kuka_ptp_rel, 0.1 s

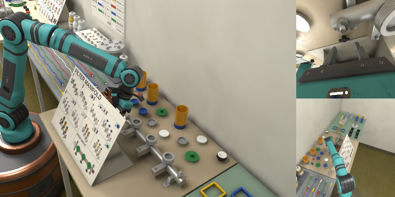R joints 22 14 92 -18 89 133, 661 -315 65, -35 -19 -92, 47 -88 0, 56. Base. Camera 716 -1250 901, 8 79 -61, 100 -6 5

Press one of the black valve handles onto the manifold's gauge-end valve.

PTP_REL {A1 0.08, A2 0.08, A3 0.09, A4 0.30, A5 0.01, A6 0.46}
